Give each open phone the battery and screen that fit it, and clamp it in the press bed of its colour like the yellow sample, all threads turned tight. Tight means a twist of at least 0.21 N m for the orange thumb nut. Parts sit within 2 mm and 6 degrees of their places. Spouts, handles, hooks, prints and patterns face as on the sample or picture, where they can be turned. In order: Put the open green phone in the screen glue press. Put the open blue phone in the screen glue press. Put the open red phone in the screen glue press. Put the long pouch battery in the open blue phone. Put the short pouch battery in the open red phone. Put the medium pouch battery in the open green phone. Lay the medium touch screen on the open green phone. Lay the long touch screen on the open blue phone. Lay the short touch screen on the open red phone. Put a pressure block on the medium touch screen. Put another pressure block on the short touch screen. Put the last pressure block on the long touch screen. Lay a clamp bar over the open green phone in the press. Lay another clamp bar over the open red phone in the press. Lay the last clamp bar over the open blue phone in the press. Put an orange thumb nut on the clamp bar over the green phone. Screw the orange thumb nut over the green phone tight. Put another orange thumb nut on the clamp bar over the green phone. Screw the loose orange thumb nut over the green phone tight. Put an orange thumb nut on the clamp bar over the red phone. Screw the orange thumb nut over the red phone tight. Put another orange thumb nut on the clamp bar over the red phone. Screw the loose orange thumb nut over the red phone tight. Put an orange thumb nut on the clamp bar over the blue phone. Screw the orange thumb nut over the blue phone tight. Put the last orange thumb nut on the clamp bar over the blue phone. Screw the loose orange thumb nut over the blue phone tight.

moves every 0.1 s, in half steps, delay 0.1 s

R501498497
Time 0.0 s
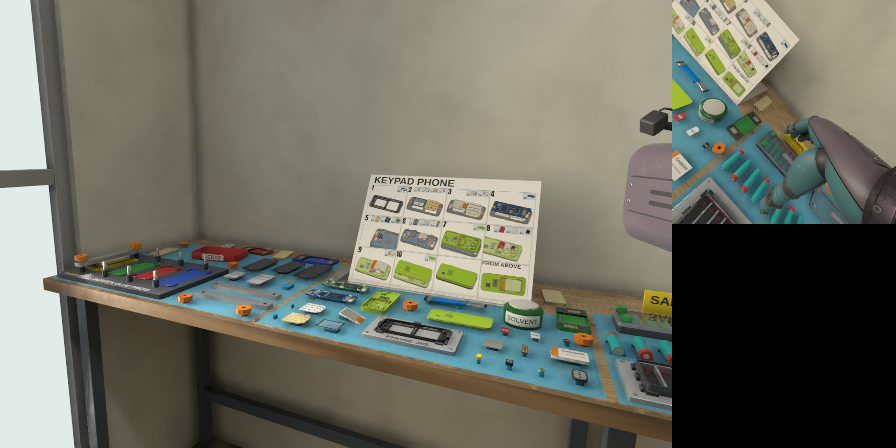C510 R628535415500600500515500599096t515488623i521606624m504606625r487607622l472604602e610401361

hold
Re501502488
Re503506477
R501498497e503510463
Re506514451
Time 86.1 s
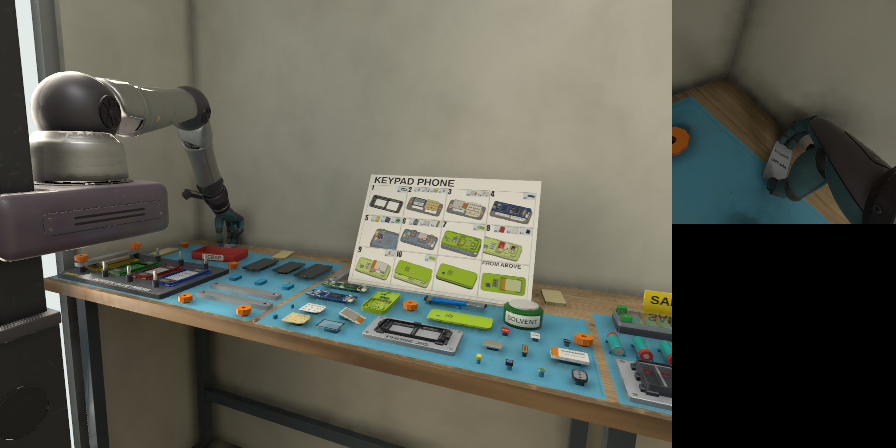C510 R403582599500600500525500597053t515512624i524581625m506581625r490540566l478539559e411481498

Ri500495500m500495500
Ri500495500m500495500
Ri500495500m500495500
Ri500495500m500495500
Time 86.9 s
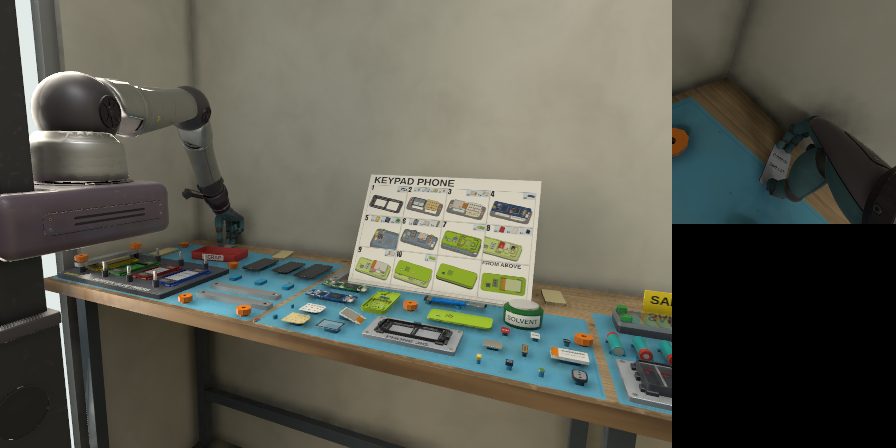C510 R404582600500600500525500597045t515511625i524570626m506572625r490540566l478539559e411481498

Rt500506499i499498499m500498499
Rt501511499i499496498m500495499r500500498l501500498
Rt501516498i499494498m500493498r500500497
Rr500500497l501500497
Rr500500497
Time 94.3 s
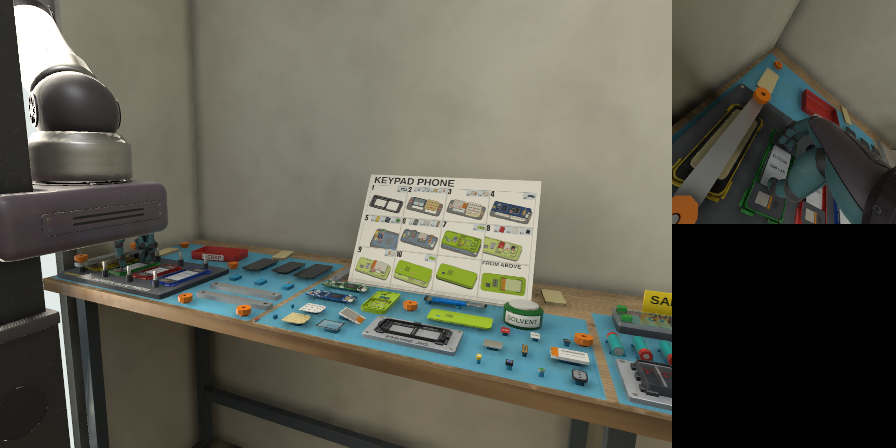C510 R363578523500600500545500589054t515512624i523582625m507581625r490541563l478540556e347444464

Rr500500502
Rr500500502
Rr500499501l500500501
hold
hold
Rl501499501
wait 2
R501490497t500499500i500501500m499502500
R501476497e500484485
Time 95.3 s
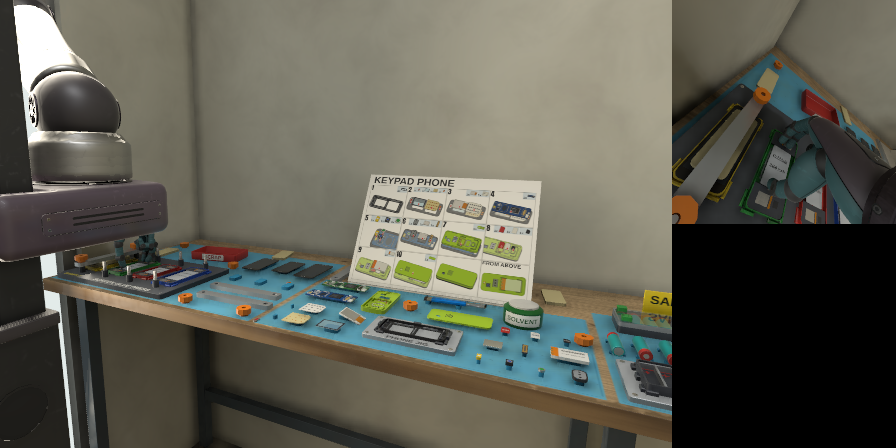C510 R363578523500600500545500589055t515512624i524582625m507582625r490540566l479539560e347444464

R505446502m500502500
R513422509
R536418536
R562428564500502500500m500499500
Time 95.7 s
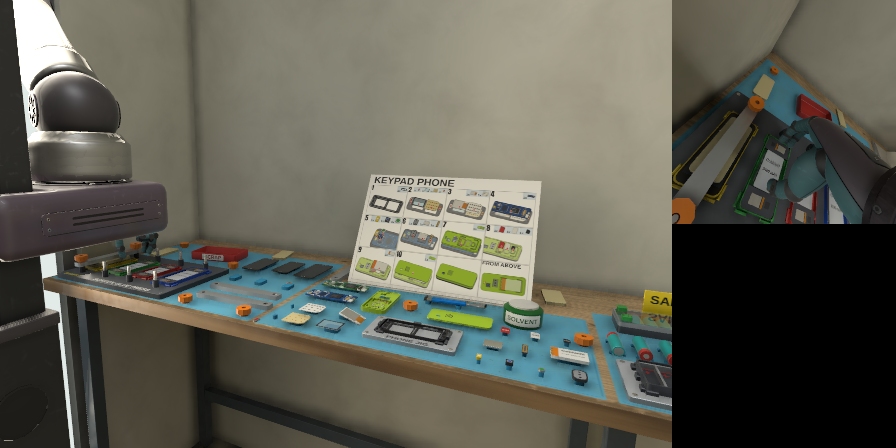C510 R363570524500600500545500589057t515511624i524583625m506584625r490540566l479539560e348440461

R583452590
R595472604
R602486609
R609494609
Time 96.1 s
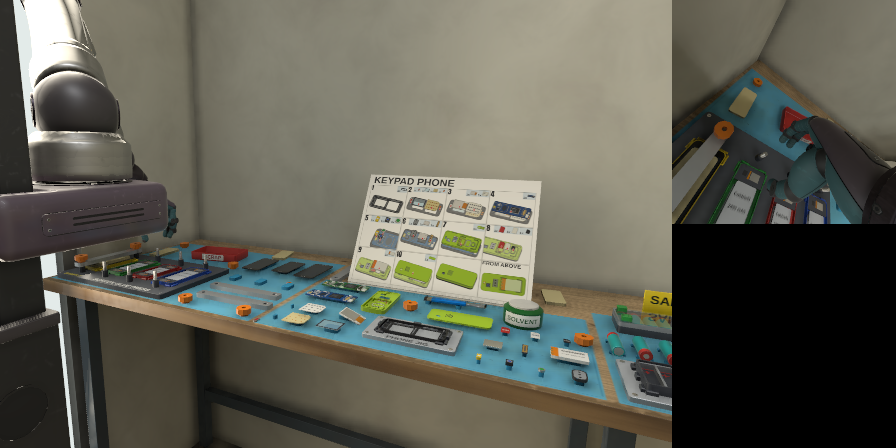C510 R375563537500600500546500589057t515511624i524583625m506583625r490540566l479539560e359434465

R613496604
R617496598503496501500
R624496589503486501500
R628496578503468501500
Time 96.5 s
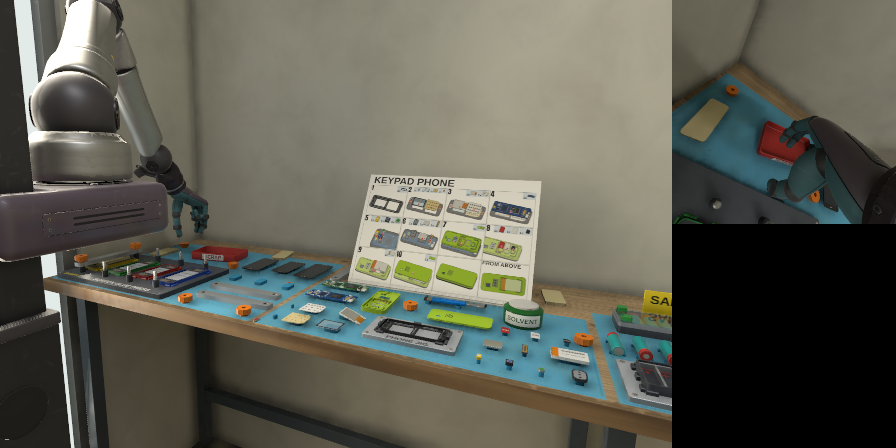C510 R392563553500600500545500589057t515511624i524583625m506583625r490540566l479539560e374437476

R628498560502444499500
R626498541502420499500e575532539
R620496518502404499500e583532533
R613494497502396499500
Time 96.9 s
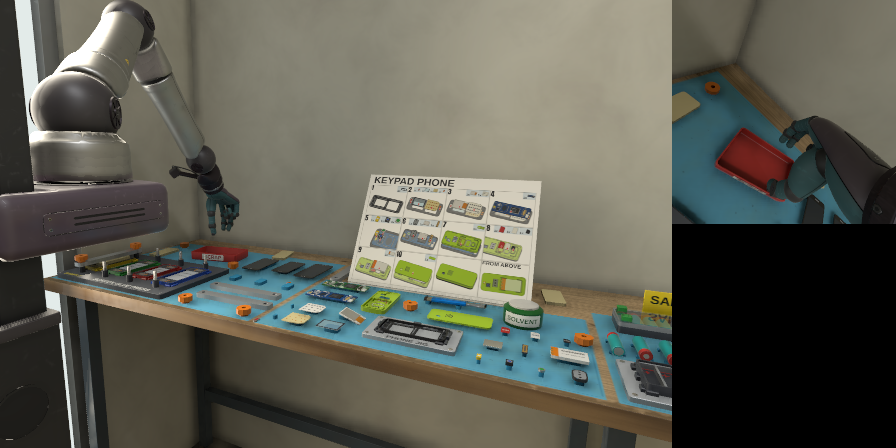C510 R411563562500600500518500598057t515511624i524583625m506583625r490540566l479539560e387441483

R604496473500392500500
R595498453500392500500
R587498434501392502500
R578500421501392502500
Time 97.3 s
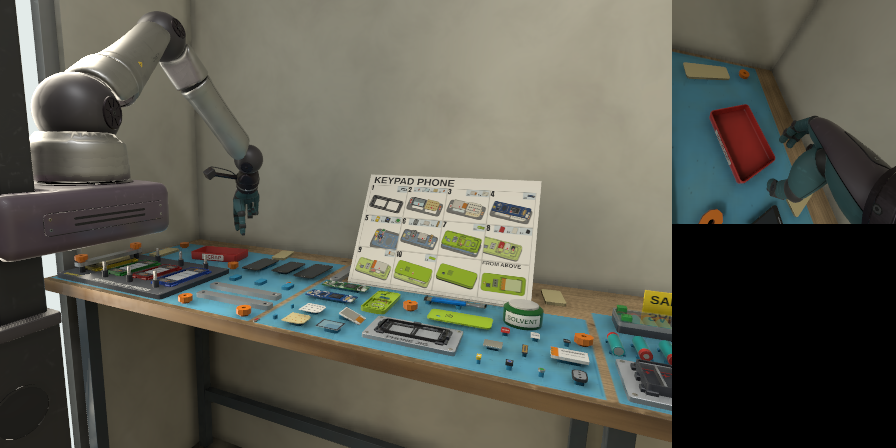C510 R427562560501600500462500593057t515511624i524583625m506583625r490540566l479539560e402446487

R576504411501392502500
R572512406498396501500
R563522416498414501500
R550532431498436501500
